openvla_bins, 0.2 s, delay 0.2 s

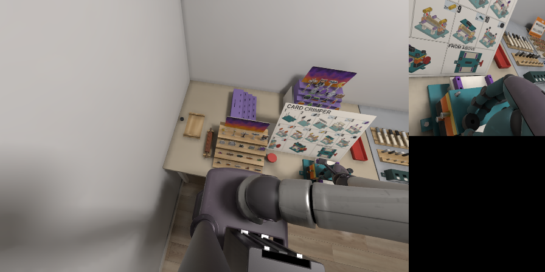R 581 187 744, -1 42 91, 80 -54 26, 18, tips 14 28 124, 23 62 126, 6 61 125, -10 43 57, -22 41 52. Base. Camera 880, 0 -43 -90

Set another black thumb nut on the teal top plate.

128 129 130 128 128 128 6 128 128 128 128 128 128 128 128 128 128 128 128 128 128 128 128 128 128
